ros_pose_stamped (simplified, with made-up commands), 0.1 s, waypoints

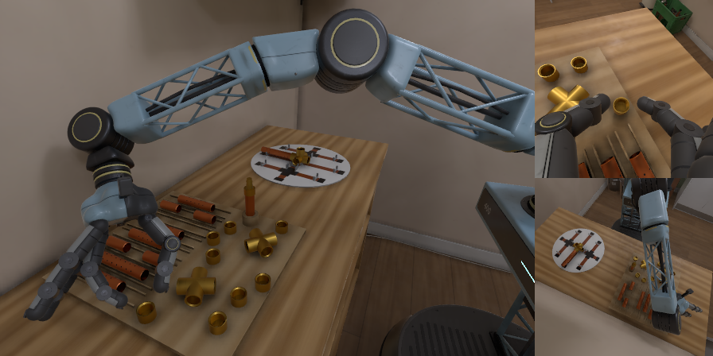R 784 371 66, -53 52 -67, 64 77 9, 38, tips 0 -32 176, 30 125 157, 0 30 178, -30 125 157. Base. Camera 498 631 437, 25 -85 -47, -96 -29 1
pose: {position: {x: 0.7844, y: 0.3707, z: 0.0661}, orientation: {x: -0.293, y: -0.865, z: -0.177, w: 0.368}}
gripper: {position: 0.0380}
thumb: {thumb_x: 0.0000, thumb_y: -0.0316, thumb_z: 0.1756}
index: {index_x: 0.0303, index_y: 0.1248, index_z: 0.1566}
middle: {middle_x: 0.0000, middle_y: 0.0297, middle_z: 0.1778}
ring: {ring_x: -0.0303, ring_y: 0.1248, ring_z: 0.1566}
base: {forward: 0.0000, left: 0.0000, turn_left: 0.000}

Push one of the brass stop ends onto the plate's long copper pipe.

pose: {position: {x: 0.7836, y: 0.3713, z: 0.0609}, orientation: {x: -0.295, y: -0.864, z: -0.180, w: 0.367}}
gripper: {position: 0.0378}
thumb: {thumb_x: 0.0000, thumb_y: -0.0314, thumb_z: 0.1756}
index: {index_x: 0.0303, index_y: 0.1246, index_z: 0.1567}
middle: {middle_x: 0.0000, middle_y: 0.0291, middle_z: 0.1775}
ring: {ring_x: -0.0303, ring_y: 0.1254, ring_z: 0.1570}
base: {forward: 0.0007, left: 0.0000, turn_left: 0.000}
